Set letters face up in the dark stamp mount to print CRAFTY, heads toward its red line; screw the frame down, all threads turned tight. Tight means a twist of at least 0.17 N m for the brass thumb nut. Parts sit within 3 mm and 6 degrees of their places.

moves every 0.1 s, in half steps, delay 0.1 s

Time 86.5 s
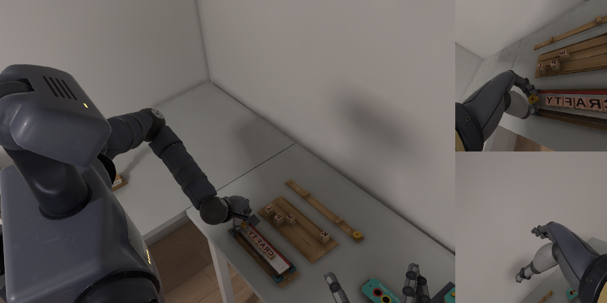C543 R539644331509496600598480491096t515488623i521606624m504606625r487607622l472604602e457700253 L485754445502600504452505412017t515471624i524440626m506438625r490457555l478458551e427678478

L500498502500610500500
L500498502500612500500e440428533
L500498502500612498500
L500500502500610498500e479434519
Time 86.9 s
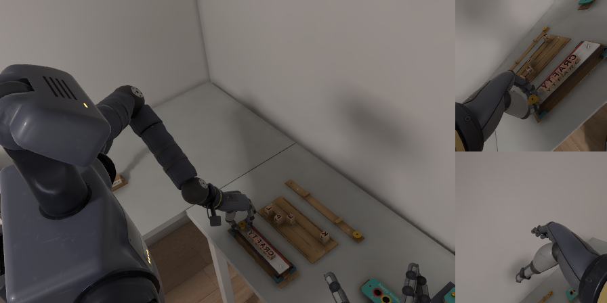C543 R539644331509496600598480491096t515488623i521606624m504606625r487607622l472604602e457700253 L484753445504600502403504475017t515471624i524440626m506439625r490457555l478458551e414663487

L502500500498610498500
L504500499498612500500
L504498499500612498500
L504498501500610498500e603446486
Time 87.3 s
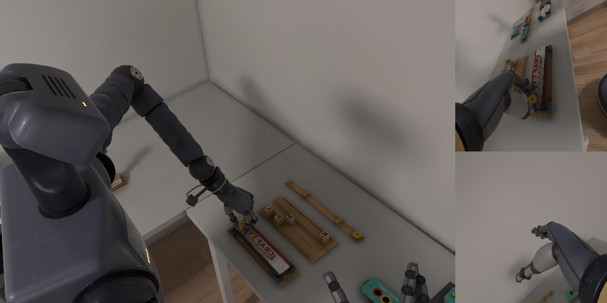C543 R539643332509496600598480491096t515488623i521606624m504606625r487607622l472604602e457700253 L484754445504600497415505553017t515471624i524441626m506439625r490457555l478458551e417649490

L504498501500610500500e590482479
L504498499500610502500e565512480
L504498499500612502500e551536479
L504498499500612502500e546550476
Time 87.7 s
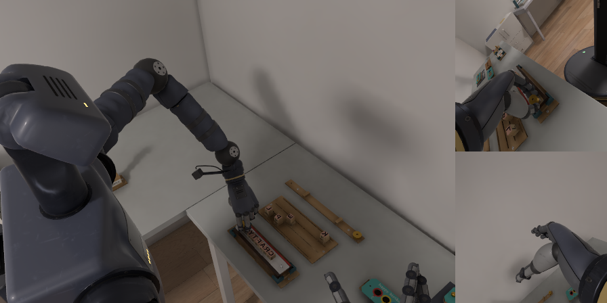C543 R539644332509496600598480491096t515488623i521606624m504606625r487607622l472604602e457700253 L484753445502600495470506595017t516472624i524441626m506439625r490457555l478458551e434644487

L504500499500610500500e553550468
L502500500500610500500
L504498497500610500500
L504500497502610502500e570514455
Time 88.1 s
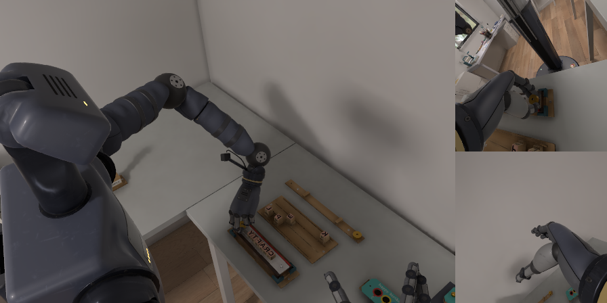C543 R539644332509497600598480491096t515488623i521606624m504606625r487607622l472604602e457700253 L484753445497600495557505582017t515471624i524440626m506439625r490457556l478458551e446653480

L504500497502612500500
L502498498500608500500
L502498498500594502500e536508468
L502500498500572502500
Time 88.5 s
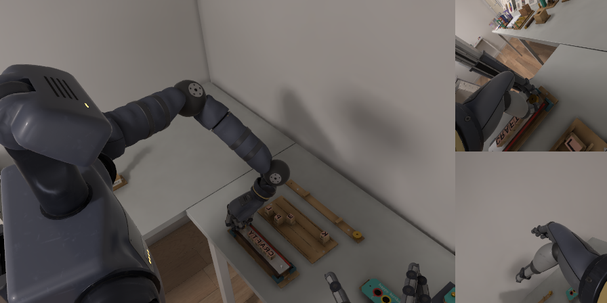C543 R540644332509496600598480491096t515488623i521606624m504606625r487607622l472604602e457700253 L484753446495600499598505517017t515471624i524440626m506438625r490457556l478458551e459654471

L501500496500542500500
hold
hold
hold
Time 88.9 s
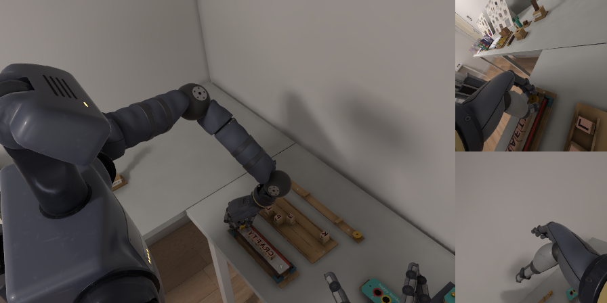C543 R539644332509497600598480491096t515488623i521606624m504606625r487607622l472604602e457700253 L484753446495600501600505492016t515471624i524440626m506438625r490457556l478458551e462655469

L504498497500494500500t499492498i499504499m500504499
L505498497500482500500t499497499i500501499m500501499
L504498497500456500500t500501500i500499500m500499500
L504500497500432498500t500503500i500499500m500499500
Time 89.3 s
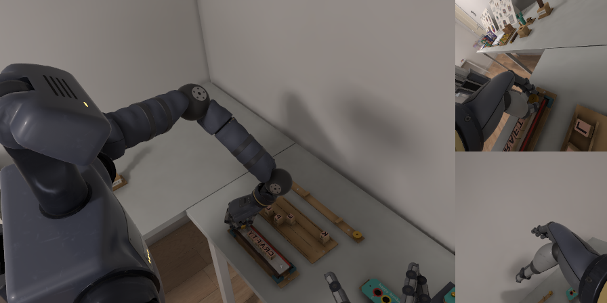C543 R540644332509496600598480491096t515488623i521606624m504606625r487607622l472604602e457700253 L484753446494600501600506498017t515470624i524439626m507437626r490457556l478458551e462655469

L502500500500408498500t500504500i499498499m500498499
L500498502500392500500t500505500i499497499m500497499
L498492502498386500500t500504500i499493499m500494500r500502504l500502504
L499486504500386498500l500501503
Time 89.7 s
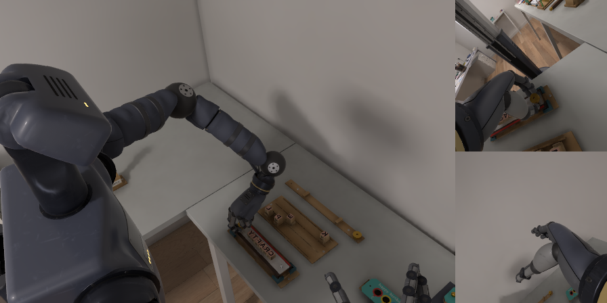C543 R540644331509496600598480491096t515488623i521606624m504606625r487607622l472604602e457700253 L485753445496600497575505566026t515475624i524434625m507434625r490457556l478458551e452658475

L498488502500386498500i500497500r500502507l501502506
L496496501500384500500r500500504l501501502e400484541
L496500501500384500500r500500504l500500502
L496498501500388498500l500500502
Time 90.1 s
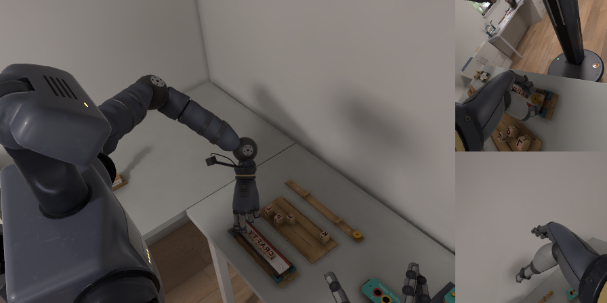C543 R539644332509496600598480491096t515488623i521606624m504606625r487607622l472604602e457700253 L485751446499600496499504600031t515476624i524430625m507430626r490459562l478461556e432656485

L496498501500402498500r500500502
L496500501500418498500r500500502
L498500498500428498500l501500502
L499500496500442498500r500501501
